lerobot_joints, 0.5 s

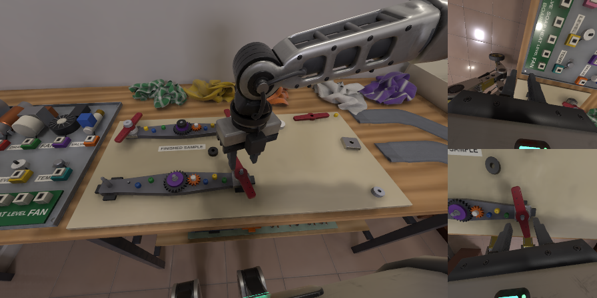R joints 107 35 -107 122 -82 76 -105, 345 -98 948, 1 0 -100, 17 -99 0, 44. L joints 98 97 -83 119 -83 104 -73, 301 429 1014, 0 0 -100, 100 -10 0, 24. Torso joints 399. Base. Head -10 49. Camera 116 -13 1268, 64 -11 -76, -17 -99 0
{"right_j1.pos": 107.0, "right_j2.pos": 34.5, "right_j3.pos": -107.4, "right_j4.pos": 122.1, "right_j5.pos": -82.3, "right_j6.pos": 76.2, "right_j7.pos": -105.3, "right_grip.pos": 40, "left_j1.pos": 98.3, "left_j2.pos": 96.5, "left_j3.pos": -83.3, "left_j4.pos": 118.7, "left_j5.pos": -83.5, "left_j6.pos": 103.6, "left_j7.pos": -72.7, "left_grip.pos": 22, "t1.pos": 399.0, "forward.pos": 0.0, "left.pos": 0.0, "turn_left.pos": 0.0, "pan.pos": -9.7, "tilt.pos": 49.4}

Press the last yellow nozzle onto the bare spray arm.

{"right_j1.pos": 107.1, "right_j2.pos": 34.4, "right_j3.pos": -107.2, "right_j4.pos": 122.0, "right_j5.pos": -81.9, "right_j6.pos": 76.4, "right_j7.pos": -105.3, "right_grip.pos": 40, "left_j1.pos": 98.3, "left_j2.pos": 96.6, "left_j3.pos": -83.3, "left_j4.pos": 118.7, "left_j5.pos": -83.5, "left_j6.pos": 103.6, "left_j7.pos": -72.9, "left_grip.pos": 22, "t1.pos": 398.9, "forward.pos": 0.0, "left.pos": 0.0, "turn_left.pos": 1.1, "pan.pos": -9.6, "tilt.pos": 49.4}
